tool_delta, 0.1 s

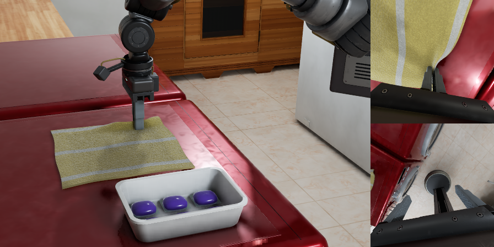R 178 266 1506, 0 100 0, 44 0 90, 110. L -99 522 1198, 0 100 0, -30 0 95, 4. Camera 1523, 1 40 92, 100 -1 0

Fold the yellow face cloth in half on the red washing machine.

R501499500 L500496503500500500499
